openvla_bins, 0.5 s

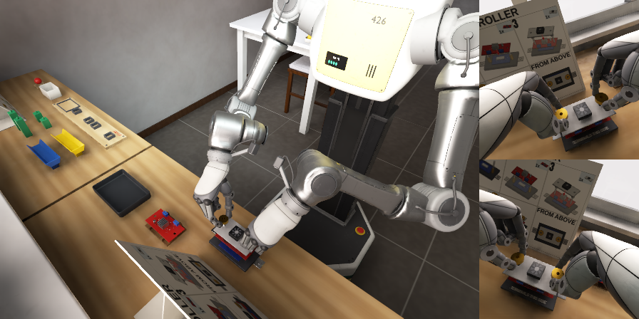R -41 151 731, 26 84 47, -66 51 -56, 9, tips 16 33 133, 16 68 135, 7 48 72, -11 44 63. L 27 191 687, -26 54 80, 65 -51 56, 8, tips 16 -33 134, 17 -67 135, 7 -47 72, -11 -44 64. Base. Camera 690, 0 -74 -68

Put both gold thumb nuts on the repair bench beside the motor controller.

94 103 161 128 128 128 0 128 122 130 128 133 130 128 129 125 128 129 127 174 149 111 128 128 128 0 128 128 128 128 128 128 128 128 126 128 127 126 128 128 128
